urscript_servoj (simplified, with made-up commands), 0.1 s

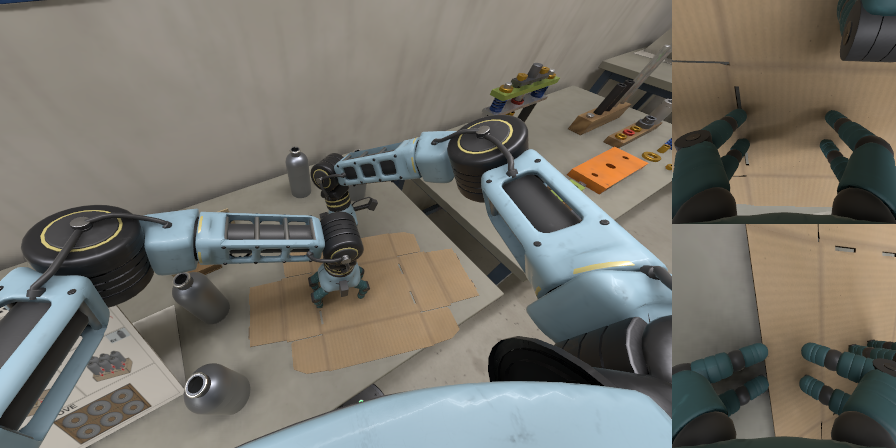R joints 90 20 -121 70 -68 82 51, 458 -163 7, -37 -14 -92, -93 15 35, 28, tips 19 -21 108, 19 23 109, -19 23 109, -19 -23 109. L joints 83 -2 -107 90 -98 74 1, 345 -93 16, 0 1 -100, -6 -100 -1, 81, tips 18 51 131, 19 -47 131, -19 -48 131, -19 50 130. Torso joints 661. Base. Camera 123 -21 574, 59 -18 -79, -28 -96 0
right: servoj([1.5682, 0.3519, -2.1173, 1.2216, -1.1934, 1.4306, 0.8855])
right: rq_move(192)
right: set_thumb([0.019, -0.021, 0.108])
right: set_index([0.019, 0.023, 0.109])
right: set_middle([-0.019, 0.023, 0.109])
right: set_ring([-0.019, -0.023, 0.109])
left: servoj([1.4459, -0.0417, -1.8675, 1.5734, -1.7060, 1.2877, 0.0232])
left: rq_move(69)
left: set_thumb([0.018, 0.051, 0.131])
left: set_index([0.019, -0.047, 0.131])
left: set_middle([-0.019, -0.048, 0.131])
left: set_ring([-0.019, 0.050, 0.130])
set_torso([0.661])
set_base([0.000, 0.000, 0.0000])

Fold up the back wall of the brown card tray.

right: servoj([1.5668, 0.3629, -2.1107, 1.2374, -1.2341, 1.4371, 0.6642])
right: rq_move(200)
right: set_thumb([0.019, -0.017, 0.107])
right: set_ring([-0.019, -0.022, 0.109])
left: servoj([1.4245, -0.0504, -1.8886, 1.5413, -1.7162, 1.2770, 0.0244])
left: rq_move(62)
left: set_thumb([0.019, 0.050, 0.131])
left: set_index([0.019, -0.050, 0.131])
left: set_middle([-0.019, -0.050, 0.131])
left: set_ring([-0.019, 0.051, 0.131])
set_torso([0.659])
set_base([0.000, 0.000, 0.0001])
